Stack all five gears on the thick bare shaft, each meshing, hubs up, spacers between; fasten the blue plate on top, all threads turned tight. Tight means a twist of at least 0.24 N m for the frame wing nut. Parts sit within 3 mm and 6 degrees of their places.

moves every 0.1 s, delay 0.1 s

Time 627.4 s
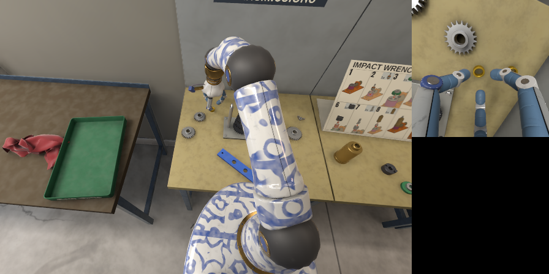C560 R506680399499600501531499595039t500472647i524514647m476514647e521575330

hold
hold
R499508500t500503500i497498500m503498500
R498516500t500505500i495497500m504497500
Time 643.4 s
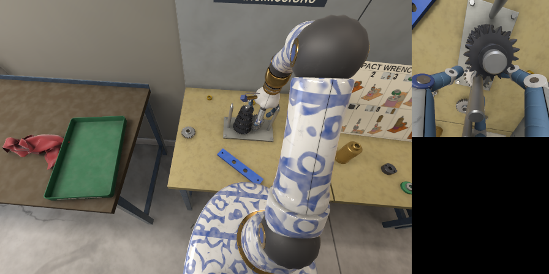C560 R553665372494600500535502594061t500461646i533519646m467519647e543548312

R500475500t500506501i496498501m504498500
R500460499t500505499i494496499m507496498
R500451501503501500500t500501500i499500500m502499500
R500448505511501498500t500505500i496498500m504498500
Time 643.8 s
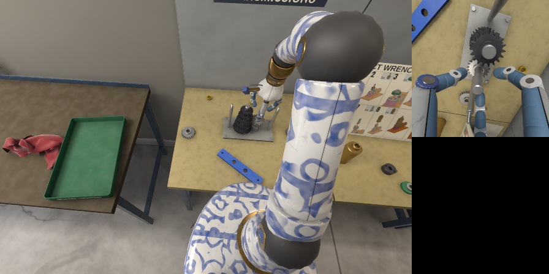C560 R553649372494600502535500594047t500468646i527516646m474515646e543542303

R500454512519500497500t500503501i497498501
R501474528524499497500t500504500
R502497542524499497500t500507498i491495497m509495497
R503519545520500497500t500501500i499499500m501500500
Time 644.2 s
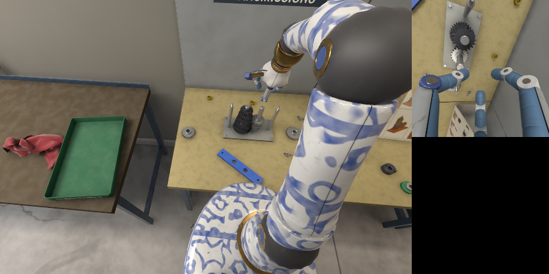C560 R553637384499594533534470589039t500472646i524514646m477514646e542537294

R502534539516500497500
R502544532509499498500
R502548528502499498500m498501501
R501550526495499499500i501501500
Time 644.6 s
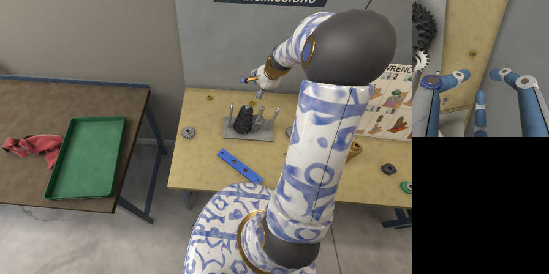C560 R554653399501589545532457584039t500472647i524513647m477514646e544545308

R501550524488499500500
R502549522482499500500
R501545519478499501500
R501534513476500501500
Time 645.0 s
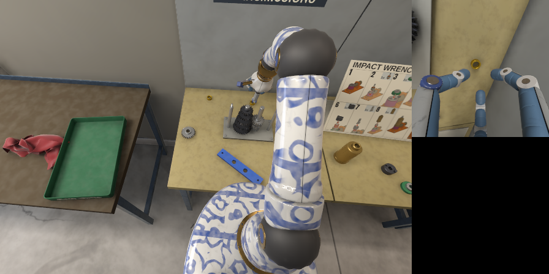C560 R555674407500598522531479593040t500472647i524514647m476514647e543566328

R501523508478500501500
R501512503487500500500
R500504501496500500500
hold
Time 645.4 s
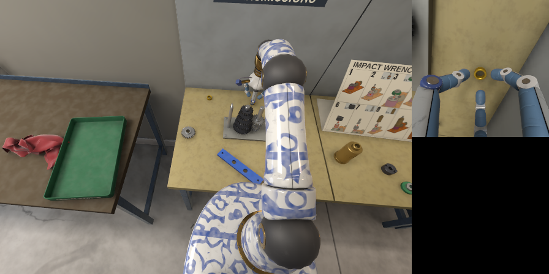C560 R555681409500600500531500595040t500472647i524514647m476514647e543582336

hold
R500507501t500503500i498499500m502498500
R500515501t500505500i496497500m504497500
R500516501t500505500m504497500
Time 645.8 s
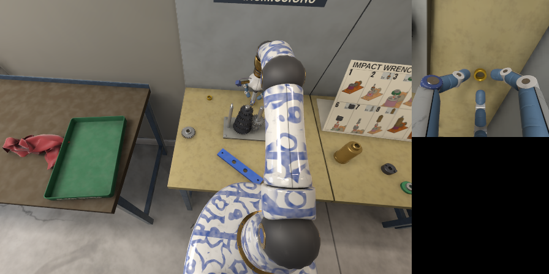C560 R555684409499600501531499595036t500474647i523513647m478513647e543584337

R500512500t500505500i496497500m504497500
R500506500500500500500t500505500i496498500m505498500
Rt500505500i496498500m505498500
Rt500505500i496498500m505498500
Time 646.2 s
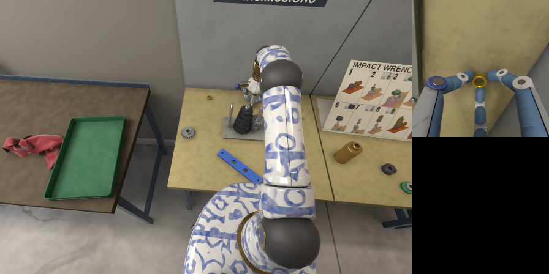C560 R555687409499600501531500595025t500480647i518510647m482511647e543586338

Rt500501500i496498500m500499500
Rt500499500i496498500
R500498499t500502499i499499499m503497499
R500489498t500507498i496497498m508495497
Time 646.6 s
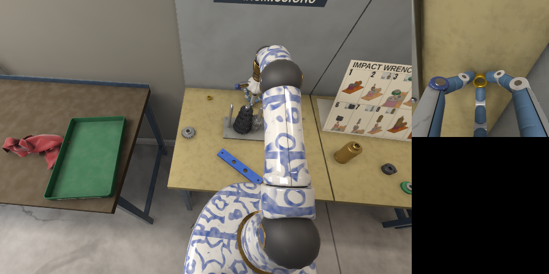C560 R555687409499600501531500595023t500480647i515509647m482510647e543586338

R500478497t500509496i494496496m511494495
R500464492t500508497
R499454486i493496497
R498449479i492496496
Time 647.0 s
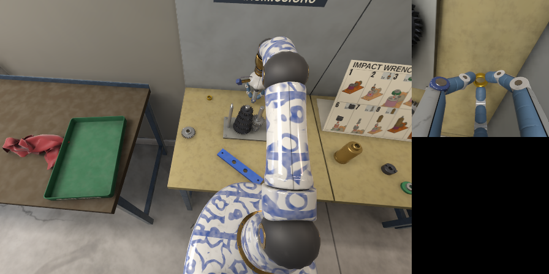C560 R555673406499600501531499595020t500482647i516509646m484510647e543575333

R498449475t500508497i491495496m510493495
R498451472t500509496i490494495m511493494e493459472
R498453468e494461469
R498458463e496462465
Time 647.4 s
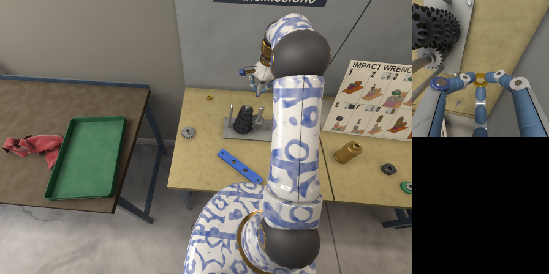C560 R554652394500600502531499595020t500482647i515509646m485510647e541556320

R498465457e497464462
R497479455t500509496e498470463
R497493457e499477469
R498502468498500501500e499486480
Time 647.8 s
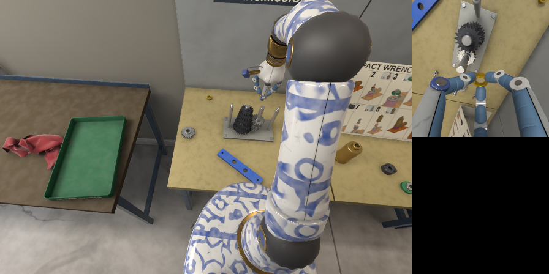C560 R553643376500600502531499595019t500483647i515508646m485510647e540542304

R499505480
R500504492t500508497i492495496m510493495
R500501497t500507497i493496497m508494496
hold
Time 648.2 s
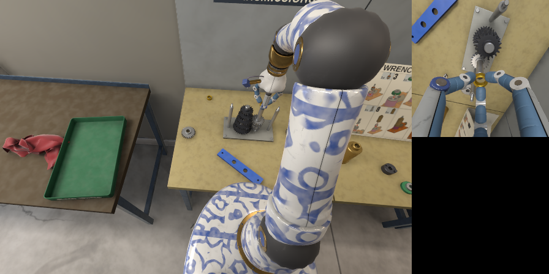C560 R553644371499600500531500595020t500482647i515508646m485510647e539541301

hold
R500503500498500497500
R501506500497500495500
R500510501
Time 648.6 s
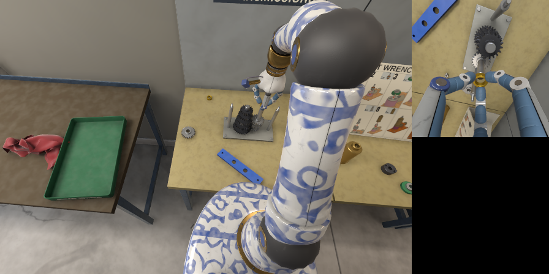C560 R553645371502600498531501595020t500482647i516509646m484510647e538542303

R500513500
R500518499
R500523500
R500529500
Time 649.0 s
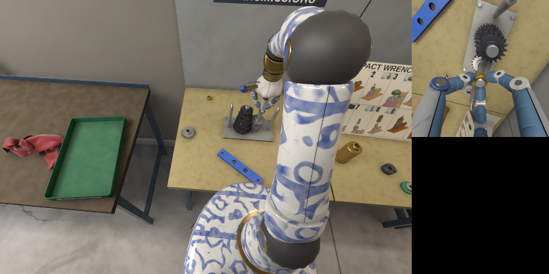C560 R553653371503600497531502595020t500482647i516509646m484510647e538544307

R500531500
R500524500
R500514500t500508496i491495495m510494495
R500506500t500508497i492496496m509494496
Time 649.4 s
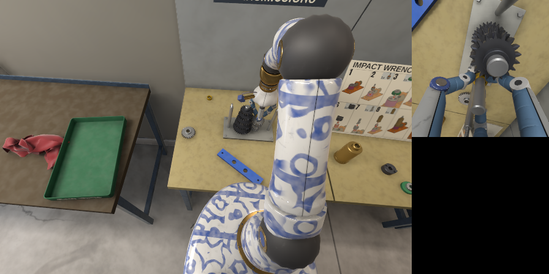C560 R553663371503600497531502595020t500482647i516509646m484510647e538548312

Rt500507497i493496497m508495496
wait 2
Rt500505498i495497498m506496497
R500501500t500502499i498499499m502499499
Rt500499500i501500500m499500500
R500499501t500499500i501501500m499501500
R500488501t500498500i502501500m498501500
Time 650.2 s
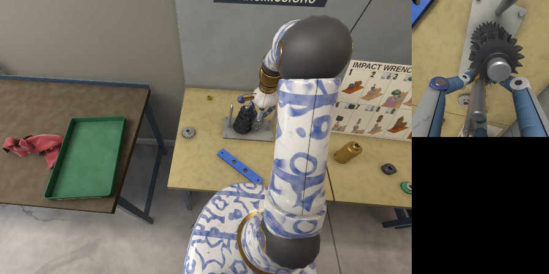C560 R553664371503600497531501595022t500481647i516509646m483510647e538548312

R500475501t500498500i502501500m498501500
R500459500501500500500t500494500i505503500m495503500
R497450499503500500500t500489500i509506500m491505500
R483456498510499500500t500485499i513508500m487507499
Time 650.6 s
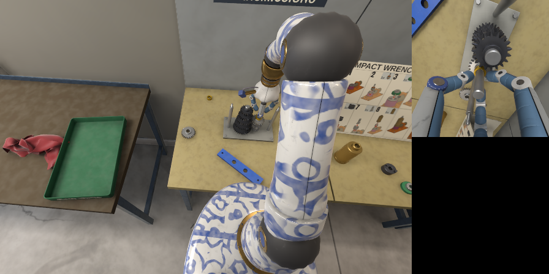C560 R552651371503600499531500595030t500477647i519511646m480512647e538542303

R466469497516499500500t500483499i516510500m485508499
R452484496519499502500t500483500i517510500m484509500
R446495495520499504500i511507500
R444500495518499506500
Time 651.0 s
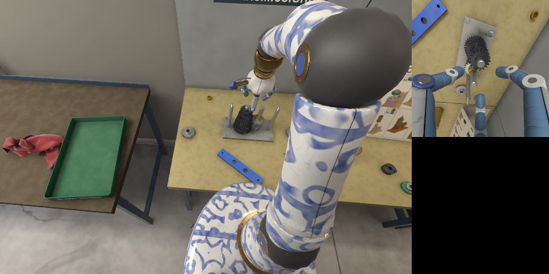C560 R537640370501597522530478593069t500457647i537521647m464521647e535534286

R444501496516499507500
R445504497512498508500i501500500
R445507496508498509500i501500500
R446513497503498508500
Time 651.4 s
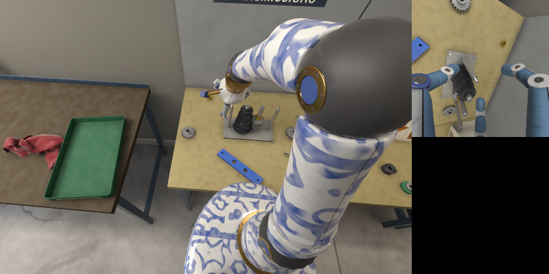C560 R513640369491590542531462587078t500453647i540523646m459524647e531532281

R449521498499498507500
R454530499495498504500
R460538499492498501500
R466545500488498498500
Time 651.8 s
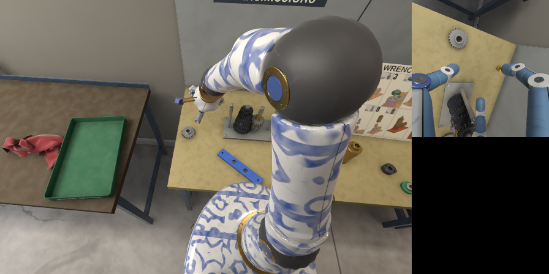C560 R491651368484591539532467589078t500453647i541523646m459524647e522538291

R473548500485499496500
R481548500484500494500
R487545501483500492500
R493536502483499492500
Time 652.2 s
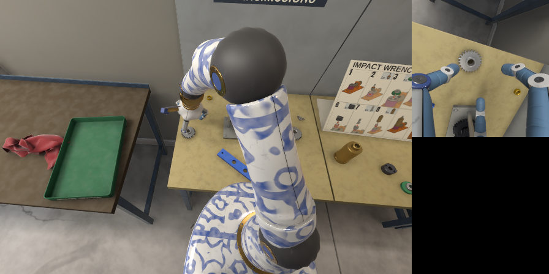C560 R481671367491598518530486594078t500453647i541523646m459524647e509553307

R497524502485499492500
R500512501491500495500
hold
hold
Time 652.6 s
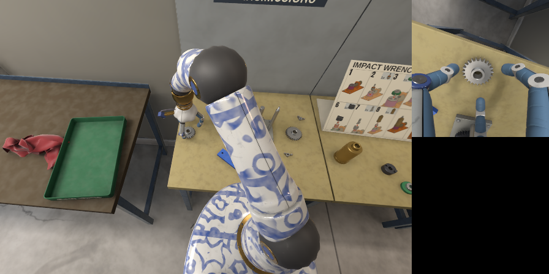C560 R480681367500600500529500596078t500453647i541523646m459524647e505562314

R500499500
R499501500
R499508499500499501500
R499515498500498501500
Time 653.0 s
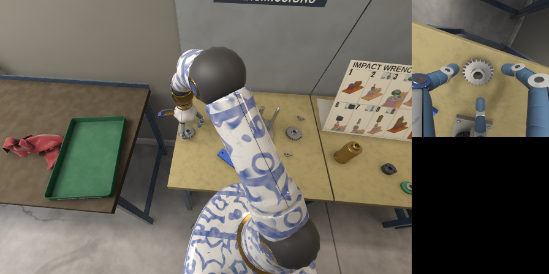C560 R480682367499600500528500596078t500453647i541523646m459524647e505562314

R500516499
R500512500
R500506500
hold
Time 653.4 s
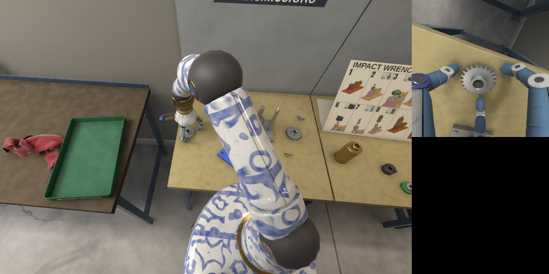C560 R479687367499600500527500596078t500453647i541523646m459524647e504565316

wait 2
Rt500503500i498499500m502498500
Rt500505500i496498500m504497500
Rt500505500
Rt500505500i496498500m504497500
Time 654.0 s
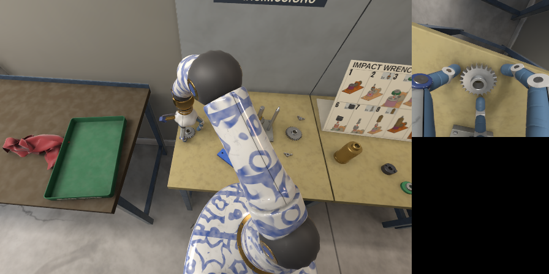C560 R480687367499600500527500596072t500457647i538522646m462522647e504565316

Rt500505500i496497500m504497500
Rt500506500i496497500m505497500
Rt500501500i496497500
Ri496498500m505498500
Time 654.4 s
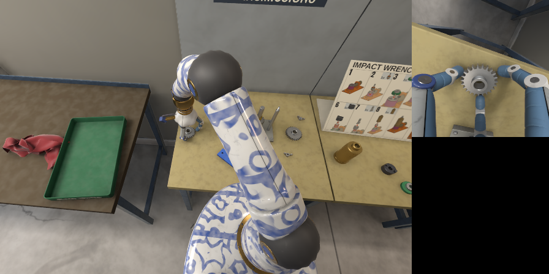C560 R479687367499600500527500596062t500462647i534519647m465520647e504565316

Ri496498500m501499500
Ri496498500
Rt500505499i495498499m506497499
Rt500513497i486493496m515492496
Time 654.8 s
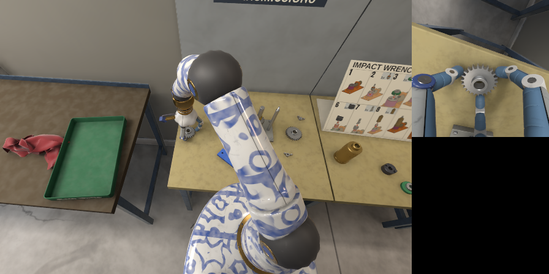C560 R479687367499600500527500596060t500461647i531518647m466519647e504565316

Rt500520494i478488491m524487491
Rt500520494i477486490m524486490
R500499500
R500494500t500518494
R500486500
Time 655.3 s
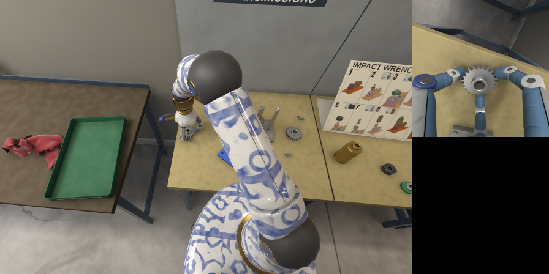C560 R480687367499600500527500596055t500464646i530517646m469518646e504565316

R501474500m523487491
R503462500
R508453500
R514448501
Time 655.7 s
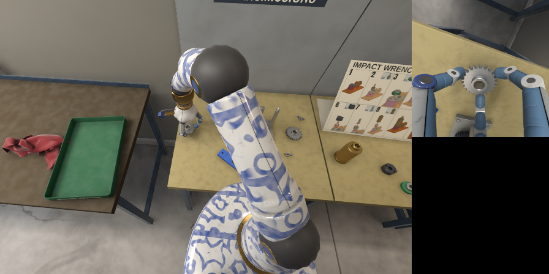C560 R480675367499600500527500596055t500464646i530517646m469518646e508556310

R520448501
R525450501
R531455502499501500500
R536460502
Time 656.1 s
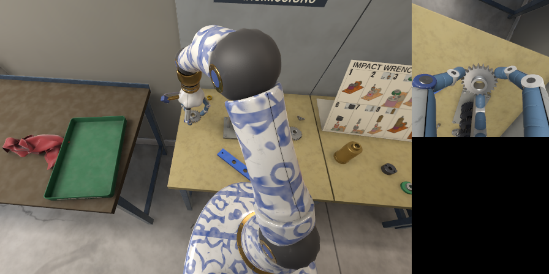C560 R489653367498600501527500596055t500464646i530517646m469518646e517546303

R542467502
R548474502
R552483503
R554491503
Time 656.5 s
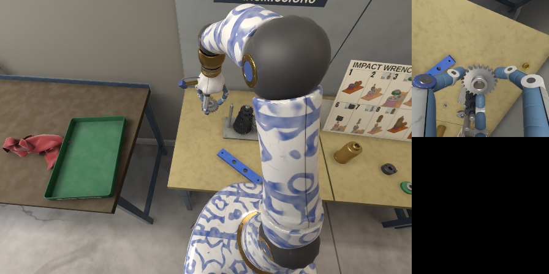C560 R508641368498600500527500596055t500464646i530517646m469518646e527540298

R554496503
R554498503
R555498503500501499500
R553499503
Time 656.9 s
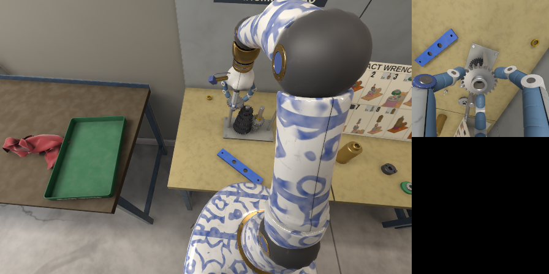C560 R531639370498600500528500596055t500464646i530517646m469518646e535539298

R549502502
R541506502
R526509501500500500500e504505508
R512510500e500504507
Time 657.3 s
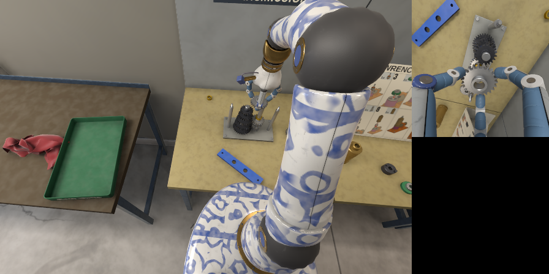C560 R551641371499600500528500596055t500464646i530517646m469518646e539540301

R503507500
hold
hold
hold
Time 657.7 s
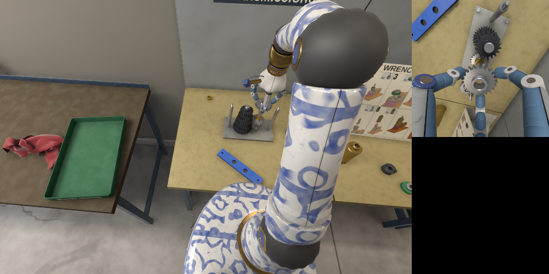C560 R553644371499600500528500596055t500464646i530517646m469518646e539541302

R500502499499500500500
R500505499498501500500
R500509499
R500512499
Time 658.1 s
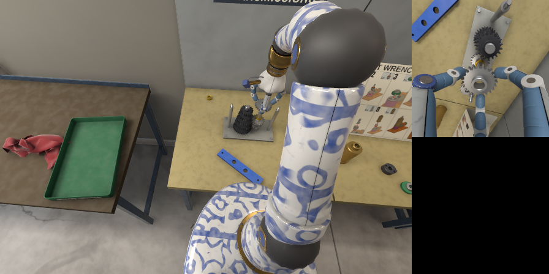C560 R553646371499600498529502596055t500464646i530517646m469518646e539542303

R500515499
R499518500
R499523500
R500525500m523488491
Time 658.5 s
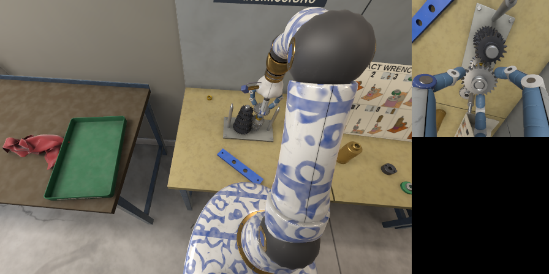C560 R552654371499600498529502596055t500464646i530517646m469518646e539545307

R500520500
R499511500
hold
R499502500
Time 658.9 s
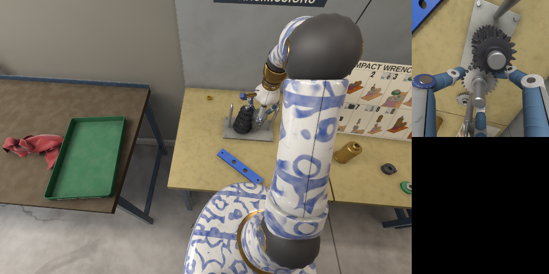C560 R552661371499600498529502596055t500464646i530517646m469519646e539547310

hold
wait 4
R499500500500500500500t500514496i482491494m518490494
Rt500505499i494497499m506497499
R499500501t500499500i501500500m499500500
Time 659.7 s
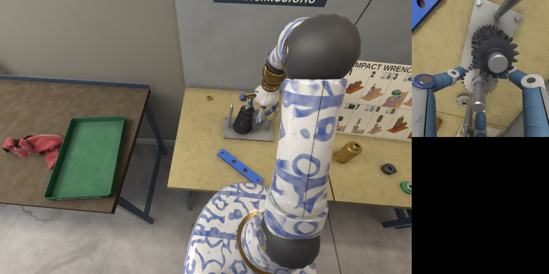C560 R552662371499600498529502596058t500463646i531518646m468519646e539547311

R499499501t500499500i501500500m499500500
R500492501t500498500i501501500m499501500
R500486501t500498500i502501500m499501500
R500489500t500495500i505503500m496502500
R500496500t500496500i505503500
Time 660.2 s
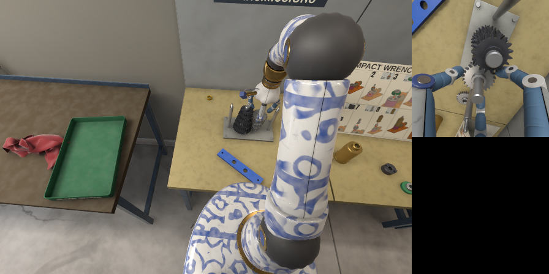C560 R552658371499600499529502596063t500460646i533519646m466520647e539546309

hold
hold
R500487500t500503500i497499500m502498500
R499474501501500500500t500508500i492496500m508495500
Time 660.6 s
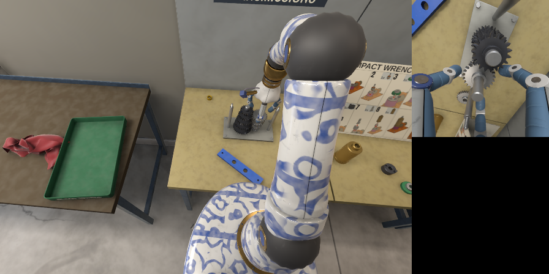C560 R552656371499600498529502596068t500458646i536521646m463521646e539545308

R491465507507500499500t500512500i490494500m510494500
R481465516513500499500t500512500i490494500m510494500
R470478525519500500500t500503499i496498499m504498499
R463493532523500502500t500508497i489494496m512494496
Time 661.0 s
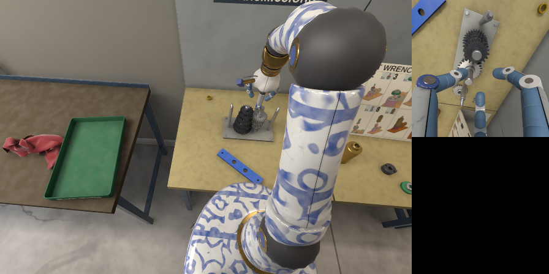C560 R545643378500599516529485595044t500470646i526515646m473515646e537539299

R459505536523500503500t500500501i499500500m501500500
R459512536521500504500t500507499i492495498m508495498
R461520535516500504500t500498502i503501502m497501502
R464526533511500504500t500502500i498498500m503498500
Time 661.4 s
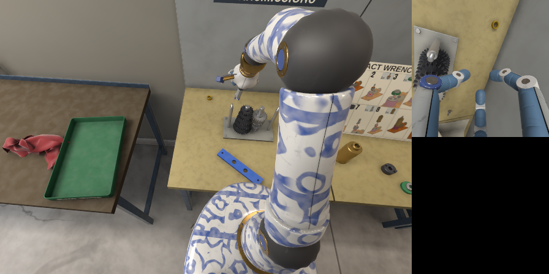C560 R528647394495590543531460587033t500474646i520512645m479512645e532541302

R465532532504500504500t500498501i504502502m496502502
R468537530498500503500
R469540530491500501500m497502501
R470540530486500499500
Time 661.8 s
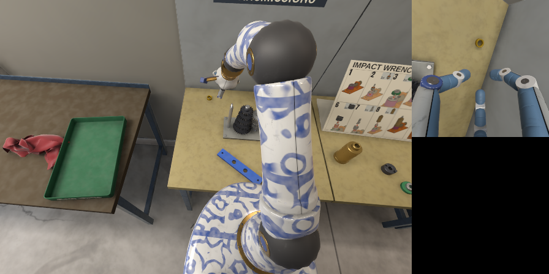C560 R514662407492591540532464587039t500472646i524513646m476514647e525555317

R473540527482500498500
R477537523479500497500
R485528516480500496500
R492519510483500496500
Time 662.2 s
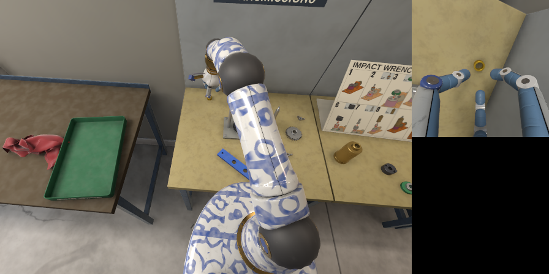C560 R504677415497599512531490594039t500472646i524514647m476514647e518584333

R496511505487500497500
R498506502
hold
hold
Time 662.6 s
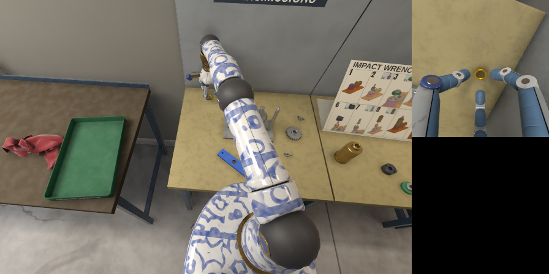C560 R503681416499600500531500595040t500472646i524514647m476514647e519601338

R500499500500500500500
Rt500501500i498499500m502499500
R499506501t500505500i496498500m504497500
R499514501i495498500m504497500
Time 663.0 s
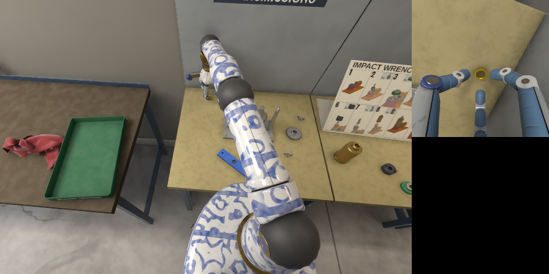C560 R503681416499600500531500595037t500474646i523513647m477513647e519602338

R499516501t500505500i495498500m505497500
R500512500t500505500i496498500m505498500
R500507500t500505500i496497500m505498500
R500503500t500505500i496497500m505497500
